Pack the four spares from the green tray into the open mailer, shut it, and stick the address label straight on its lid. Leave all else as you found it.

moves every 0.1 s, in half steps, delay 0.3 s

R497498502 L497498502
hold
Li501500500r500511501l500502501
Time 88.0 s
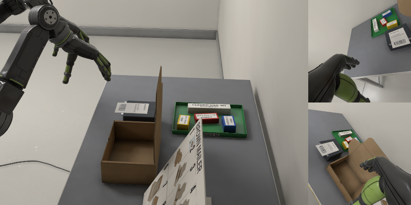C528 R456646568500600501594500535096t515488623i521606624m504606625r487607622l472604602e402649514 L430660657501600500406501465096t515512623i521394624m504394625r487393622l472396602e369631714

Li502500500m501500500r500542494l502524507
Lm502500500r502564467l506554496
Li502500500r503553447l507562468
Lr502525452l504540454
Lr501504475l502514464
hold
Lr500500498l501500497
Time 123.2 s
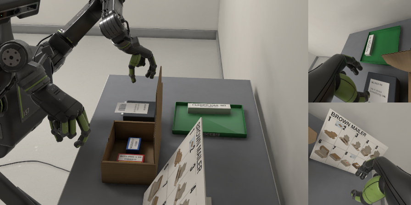C528 R458645482501600500595500469034t515523625i524571625m506571625r490540566l478539559e382649474 L497669625500600499423500437050t515485624i523418626m506423625r490460566l479461560e464616683

L599550539502462499500t499504501i500503500m500497501r500500501
L602554535502462499500t500503500
L604556534501462497500
L605556533501462497500t500502500
L605556533501462497500
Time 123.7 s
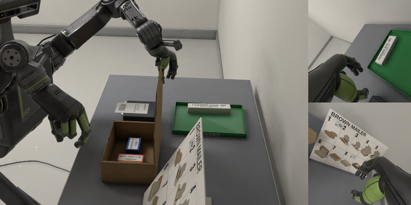C528 R458646482500600500595500469034t515523625i524571625m506571625r490540566l478539559e382649474 L520679638499600499451499413042t515481624i523423625m506424625r490460566l478461559e470623684

L600552531501464497500
L584544527501470497500
L569536521501476497500
L561530519501480497500
L544524514501484497500
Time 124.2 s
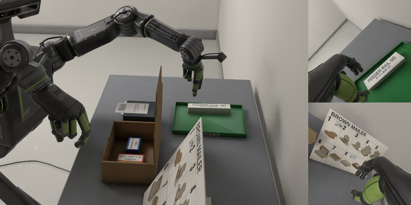C528 R458646482500600500595500469034t515523625i524571625m506571625r490540566l478539559e382649474 L547694647499600500483499401046t515484624i523423626m506423626r490460566l478461559e482636670

L522512506
L505502502
hold
hold
L497522499
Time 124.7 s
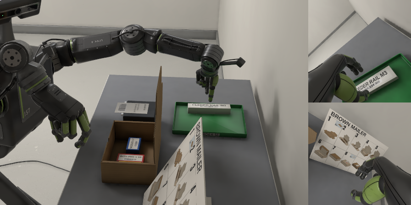C528 R458646482500600500595500469034t515523625i524571625m506571625r490540566l478539559e382649474 L559700650499600500497500400046t515484624i523423626m506423626r490460566l478461559e487648655

L496546497
L497554499
L498548501t500494500i500506500m500507500
L498534501t500497500i500502500m500502500e502512495
L498520501t501488498i500506499m500506498r500500498l501500499
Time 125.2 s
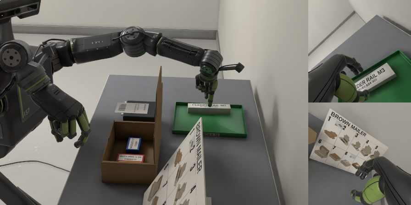C528 R458646482500600500595500469034t515523625i524571625m506571625r490540566l478539559e382649474 L559706650500600500497500400046t515484624i523423626m506423626r490460566l478461559e488650656

Lt500495500i500506500m500506500r500499500l501500501
L497500502t499500500i500505500m500505500r500500501
Lt500498500i500501500m500501500r500500501l500500501
Lt501485496i499505498m500504497r500500498l500500498
L499494503t502473492i499509497m500508496r500500497
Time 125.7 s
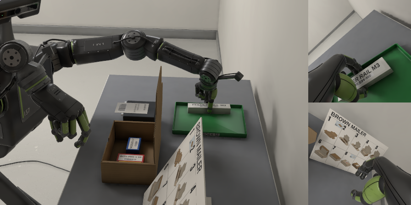C528 R458645482500600500595500469034t515523625i524571625m506571625r490540566l478539559e382649474 L559713650500600500497500400034t516477624i524428625m506428625r490460565l479461559e488654656

L499460503t502472491i499512497m500511496r500500497l501500497
L494426501499502498500i499514497m500513496r500500497l501499497
L471426498499508498500m499514496r500500497
L448448497500514500500r500500497l500500498
L430464498500520500500t503474492r500500497l500500498e472440573
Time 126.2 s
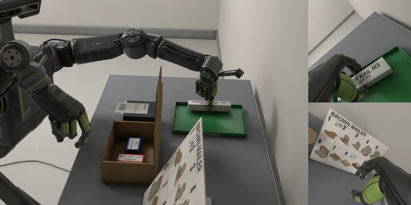C528 R458646482500600500595500469034t515523625i524571625m506571625r490540566l478539559e382649474 L559710650500600500497500400031t515475623i524429625m506429625r490460564l479461558e488652656

L413474496500526500500
L400480494499530503500r500499497l500499498
L388480492499534503500
L376478491499538503500
L368476489499540503500r499499498l500499498e452474570
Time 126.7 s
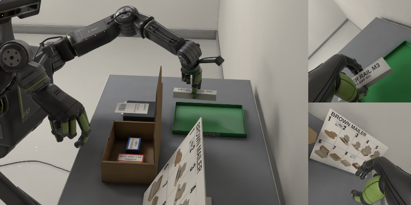C528 R458645482500600500595500469034t515523625i524571625m506571625r490540566l478539559e382649474 L542696648501600500479500402030t516475624i524430625m506430625r490460559l479460554e482637673

L368476489501540502500e455476559
L371476487501540502500e460482547
L376478482499540503500r500498499e464486538
L391482469499540503500e477482515
L414486452499540503500e492474486
